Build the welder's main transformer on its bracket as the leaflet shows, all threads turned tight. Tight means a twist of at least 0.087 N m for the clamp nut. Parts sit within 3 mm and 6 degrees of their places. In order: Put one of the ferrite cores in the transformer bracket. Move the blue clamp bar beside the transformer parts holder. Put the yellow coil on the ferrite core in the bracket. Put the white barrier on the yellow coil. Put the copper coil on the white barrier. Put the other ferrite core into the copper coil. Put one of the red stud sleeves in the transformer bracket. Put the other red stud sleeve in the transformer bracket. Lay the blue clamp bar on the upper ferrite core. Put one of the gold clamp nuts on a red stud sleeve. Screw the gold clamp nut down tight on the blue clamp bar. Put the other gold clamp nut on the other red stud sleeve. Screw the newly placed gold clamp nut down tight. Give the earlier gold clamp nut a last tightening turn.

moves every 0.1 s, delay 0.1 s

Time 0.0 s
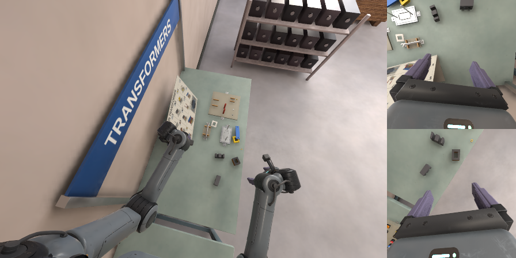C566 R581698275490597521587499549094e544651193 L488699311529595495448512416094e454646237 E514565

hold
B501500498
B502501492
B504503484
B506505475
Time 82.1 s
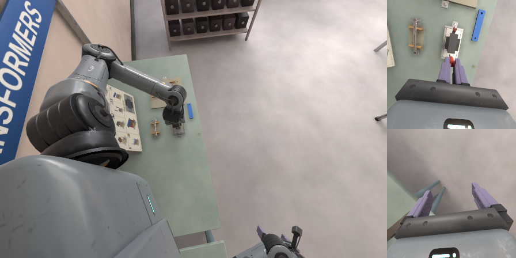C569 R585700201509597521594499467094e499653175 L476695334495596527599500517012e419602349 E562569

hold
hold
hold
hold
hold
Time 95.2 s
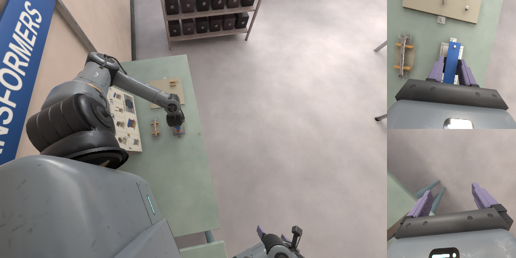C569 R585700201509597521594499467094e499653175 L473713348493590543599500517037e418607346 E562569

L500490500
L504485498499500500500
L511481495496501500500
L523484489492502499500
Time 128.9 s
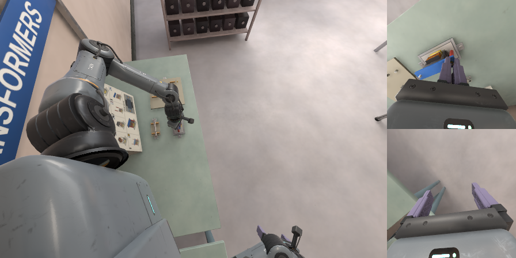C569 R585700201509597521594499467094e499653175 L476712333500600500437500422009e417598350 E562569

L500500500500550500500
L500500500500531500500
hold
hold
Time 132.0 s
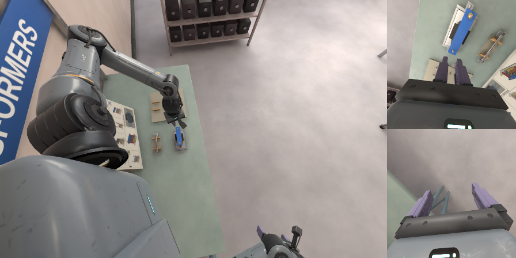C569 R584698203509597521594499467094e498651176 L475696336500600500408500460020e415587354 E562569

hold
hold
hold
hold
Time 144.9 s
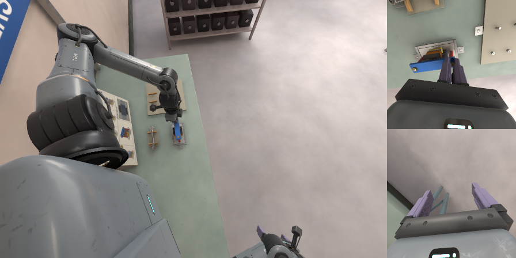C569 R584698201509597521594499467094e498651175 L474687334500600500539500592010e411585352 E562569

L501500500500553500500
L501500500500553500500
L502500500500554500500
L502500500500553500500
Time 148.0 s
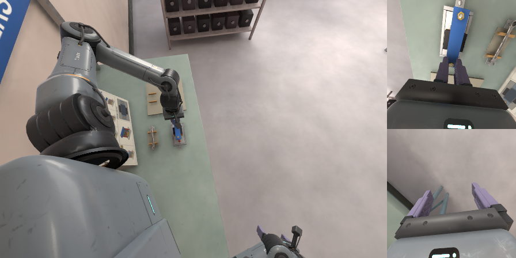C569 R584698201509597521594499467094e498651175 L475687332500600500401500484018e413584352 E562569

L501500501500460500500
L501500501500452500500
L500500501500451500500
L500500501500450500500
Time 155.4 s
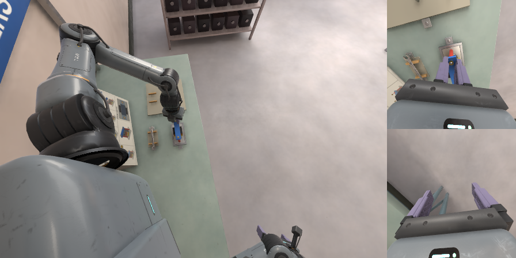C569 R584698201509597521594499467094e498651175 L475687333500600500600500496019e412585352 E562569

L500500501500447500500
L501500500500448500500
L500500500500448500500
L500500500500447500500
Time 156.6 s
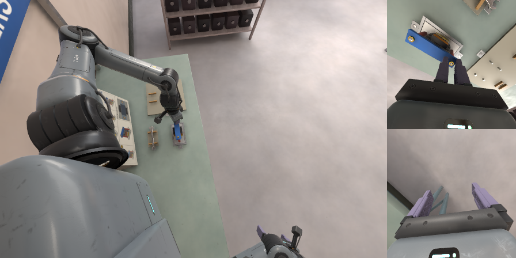C569 R584698201509597521594499467094e498651175 L475687333500600500438500579019e411586351 E562569

hold
L500500500500500500490
hold
hold
hold
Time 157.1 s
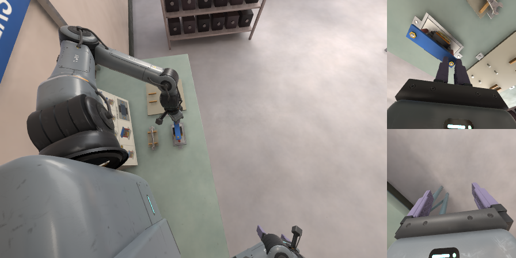C569 R584698201509597521594499467094e498651175 L475687333500600500437500578010e411586351 E562569

L500500500500501500497
hold
L500500500500512500500
L500500500500533500500
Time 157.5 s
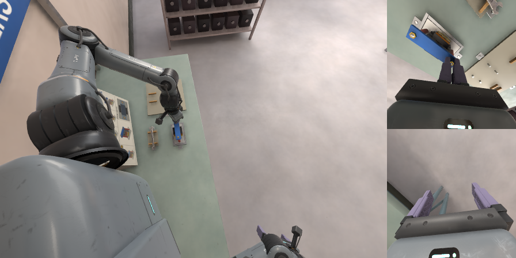C569 R584698201509597521594499467094e498651175 L475687333500600500439500580010e411586351 E562569

L500500500500548500500
L500500500500552500500
L500500500500552500500
L500500500500553500500
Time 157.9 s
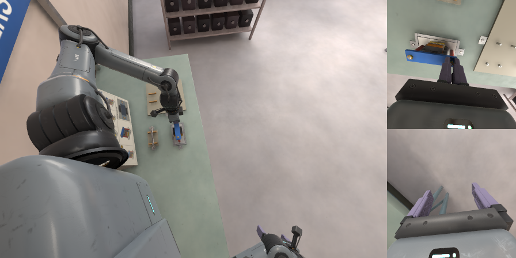C569 R584698201509597521594499467094e498651175 L475687333500600500506500600010e411586352 E562569

L500500500500553500500
L500500500500553500500
L500500500500553500500
L500500499500552500500
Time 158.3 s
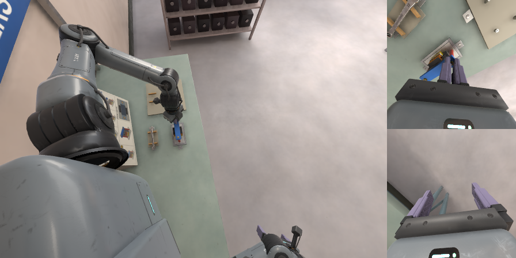C569 R584698201509597521594499467094e498651175 L475687333500600500576500565010e412586352 E562569

L500500499500552500500
L500500499500553500500
L500500499500553500500
L500500499500552500500
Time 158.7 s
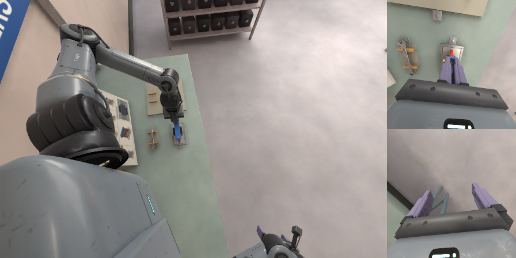C569 R584698201509597521594499467094e498651175 L475687333500600500599500490010e412585352 E562569

L500500499500552500500
L500500499500553500500
L500500500500553500500
L500500500499553500500
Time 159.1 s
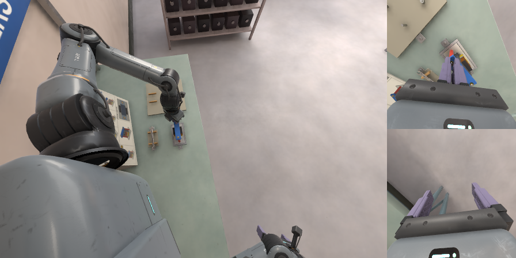C569 R584698201509597521594499467094e498651175 L475687333500600500562500421010e412585352 E562569

L500500500499552500500
L500500500500552500500
L500500500500553500500
L500500500500553500500
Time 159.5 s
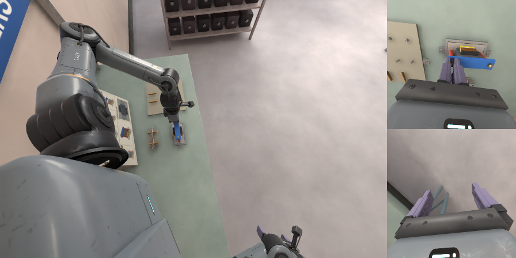C569 R584698201509597521594499467094e498651175 L475687333500600500486500401010e412585352 E562569

L500500500500552500500
L500500500500552500500
L500500500500553500500
L500500500500553500500
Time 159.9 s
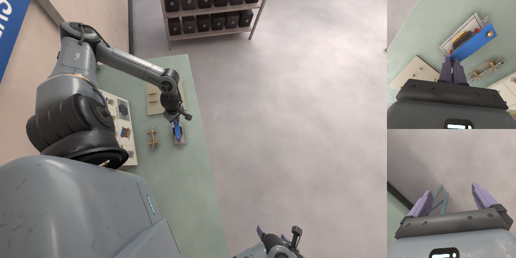C569 R584698201509597521594499467094e498651175 L475688333500600500419500441010e413584353 E562569

L500500500500541500500
L500500500500519500500
hold
hold
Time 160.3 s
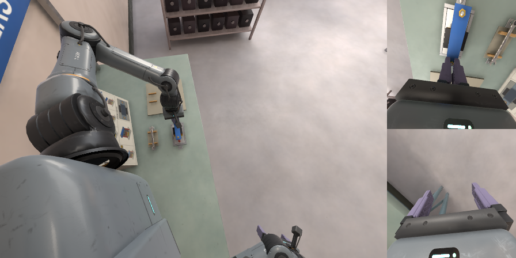C569 R584698201509597521594499467094e498651175 L475688333500600500401500485010e413584353 E562569

L500500500500500500509
hold
hold
hold
L500500500500496500500
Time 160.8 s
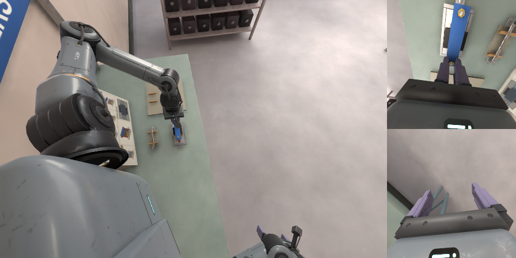C569 R584698201509597521594499467094e498651175 L475688333500600500401500485019e413584353 E562569

L500500500500479500500
L500500500500460500500
L500500500500452500500
L500500500500450500500
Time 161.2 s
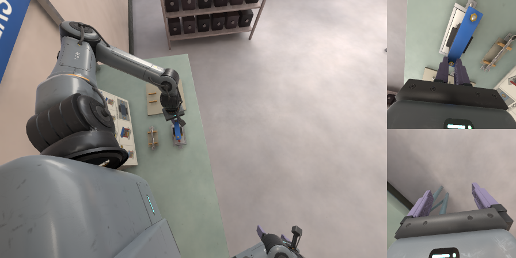C569 R584698201509597521594499467094e498651175 L475688333500600500416500446019e413584352 E562569

L500500500500450500500
L500500500500450500500
L500500500500451500500
L500500500500451500500
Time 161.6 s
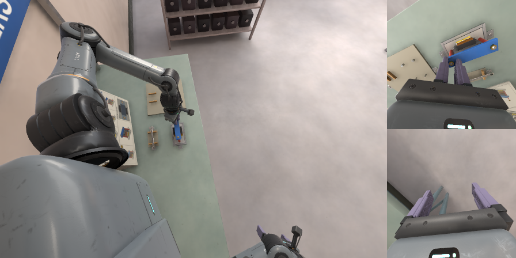C569 R584698201509597521594499467094e498651175 L475688333500600500476500403019e412585352 E562569

L500500500500450500500
L500500500500450500500
L500500500500451500500
L500500500500451500500
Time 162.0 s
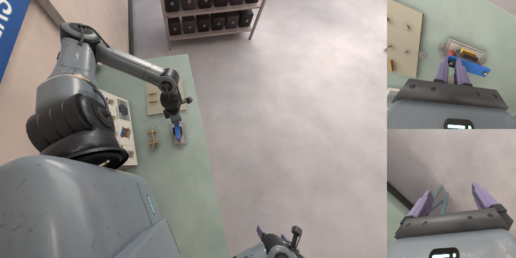C569 R584698201509597521594499467094e498651175 L475688333500600500550500413019e412585352 E562569

L500500500500450500500
L500500500500450500500
L500499500500450500500
L500499500500451500500
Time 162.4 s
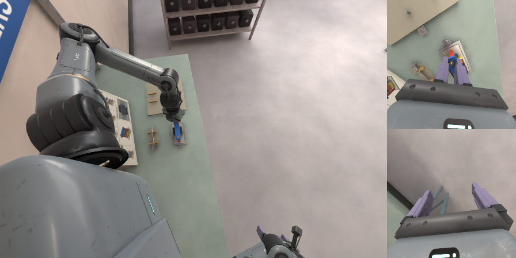C569 R584698201509597521594499467094e498651175 L475688333500600500596500472019e412585352 E562569

L500500500500451501500
L500501500500451501500
L500500500500450500500
L500500500500450500500
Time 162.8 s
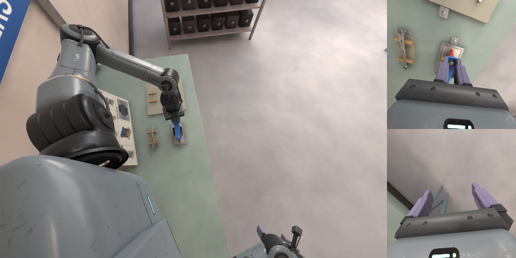C569 R584698201509597521594499467094e498651175 L475688333500600500589500545019e412585352 E562569

L500500500500450500500
L500500500500454500500
L499500500500472500500
L500500500500490500500
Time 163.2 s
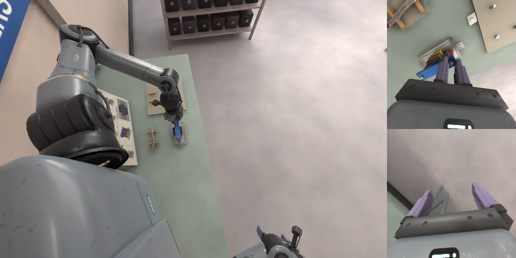C569 R584698201509597521594499467094e498651175 L475687333500600500539500592019e411586352 E562569

hold
L500500500500500500490
hold
hold
hold
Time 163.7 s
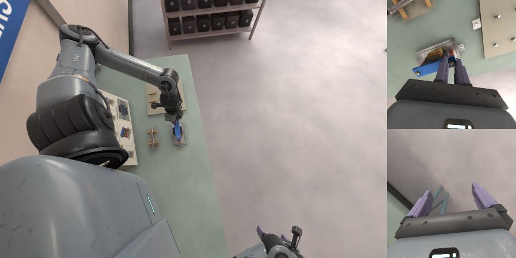C569 R584698201509597521594499467094e498651175 L475688333500600500536500593019e411586352 E562569

hold
hold
L500500500500500500497
hold
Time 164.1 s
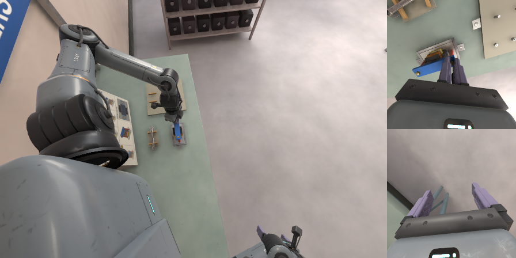C569 R584698201509597521594499467094e498651175 L475688333500600500536500593010e411586352 E562569

L500500500500504500500
L500500500500522500500
L500500500500540500500
L500500500500548500500
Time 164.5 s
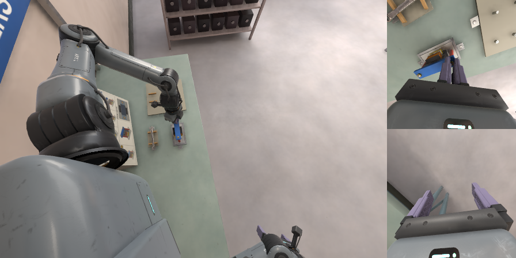C569 R584698201509597521594499467094e498651175 L475688333500600500556500583010e411585352 E562569

L500500500500549500500
L500500500500549500500
L500500500500550500500
L500500500500550500500
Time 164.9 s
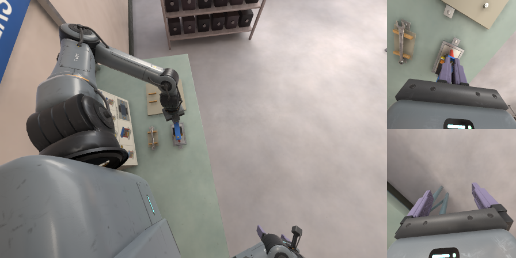C569 R584698201509597521594499467094e498651175 L475688333500600500598500522009e412585352 E562569

L500500500500550500500
L500500500500550500500
L500500500500550500500
L500500500500549500500
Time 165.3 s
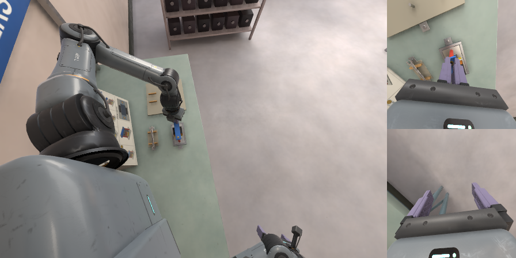C569 R584698201509597521594499467094e498651175 L475688333500600500585500448009e412585352 E562569

L500500500500549500500
L500500500500550500500
L500500500500550500500
L500500500500550500500
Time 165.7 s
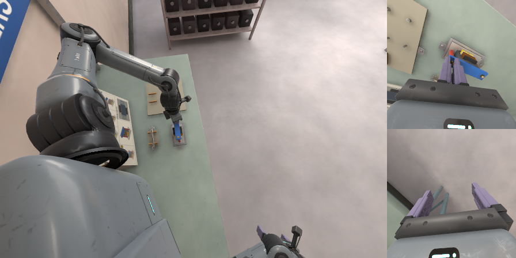C569 R584698201509597521594499467094e498651175 L475688333500600500526500403009e412585352 E562569

L500500500500549500500
L500500500500549500500
L500500500500549500500
L500500500500550500500
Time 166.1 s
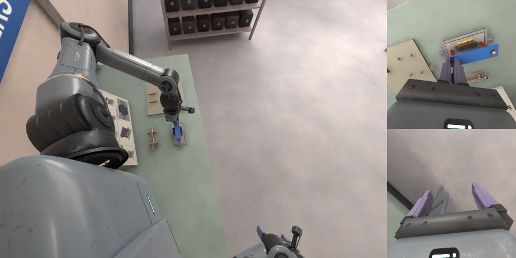C569 R584698201509597521594499467094e498651175 L475688333500600500453500412009e413584352 E562569

L500500500500550500500
L500500500499550500500
L500500500499546500500
L500500500500528500500
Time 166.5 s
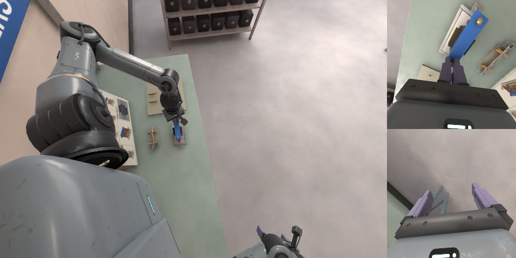C569 R584698201509597521594499467094e498651175 L475688333500600500405500469010e413584353 E562569

hold
L500500500500501500500
hold
L500500500500500500509
hold
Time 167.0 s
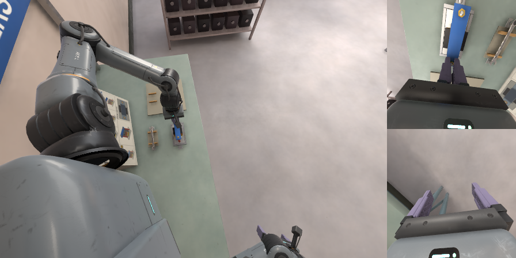C569 R584698201509597521594499467094e498651175 L475688333500600500401500484009e413584353 E562569

hold
hold
L500500500500497500500
L500500500500479500500
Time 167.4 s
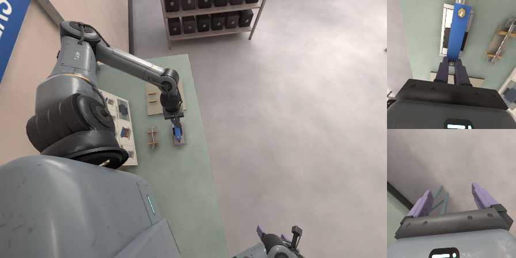C569 R584698201509597521594499467094e498651175 L475688333500600500402500483018e413584353 E562569

L500500500500460500500
L500500500500452500500
L500500500500450500500
L500500500500450500500
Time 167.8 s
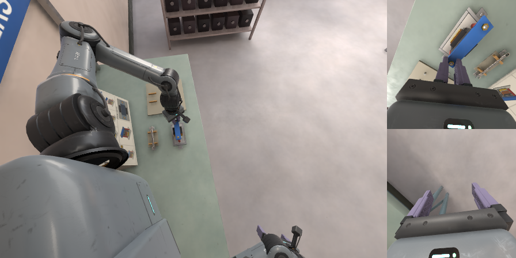C569 R584698201509597521594499467094e498651175 L475688333500600500434500425019e412584353 E562569

L500500500500451500500
L500500500500451500500
L500500500500450500500
L500500500500450500500
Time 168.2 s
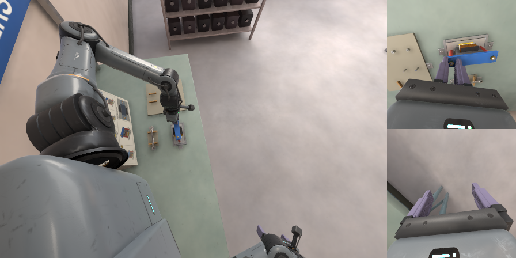C569 R584698201509597521594499467094e498651175 L475688333500600500504500400019e412584352 E562569

L500500500500450500500
L500500500500451501500
L500500500500451501500
L501500500500450500500
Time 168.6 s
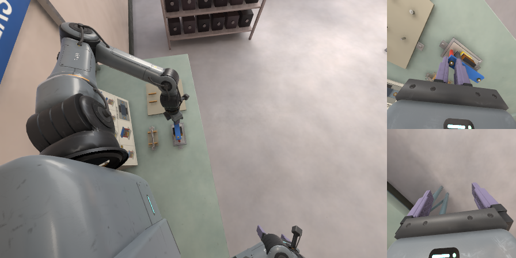C569 R584698201509597521594499467094e498651175 L475688333500600499572500431019e412585352 E562569

L500500500500450500500
L499499500501451500500
L500499500501451500500
L500500500500450500500
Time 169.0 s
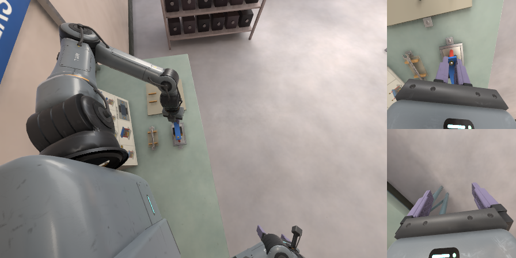C569 R584698201509597521594499467094e498651175 L475687333500600500600500499019e412585352 E562569

L500501500499450500500
L500500500500451500500
L500500500500451500500
L500500500500450500500
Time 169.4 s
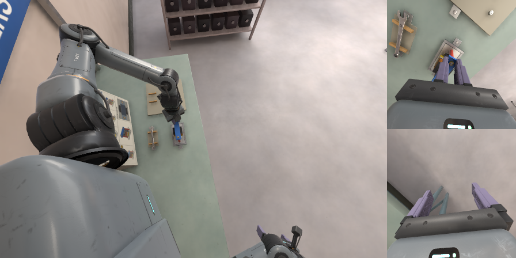C569 R584698201509597521594499467094e498651175 L475688333500600500573500568019e412585352 E562569

L500500500500453501500
L500500500500471500500
hold
hold
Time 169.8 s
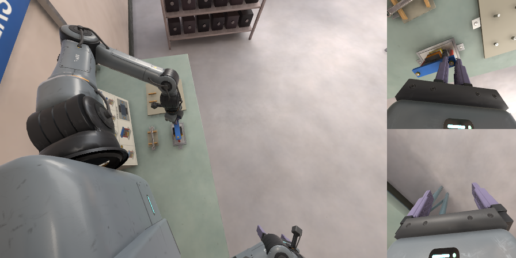C569 R584698201509597521594499467094e498651175 L475688333500600500536500593018e411586352 E562569

L500500500500500500490
hold
hold
hold
hold
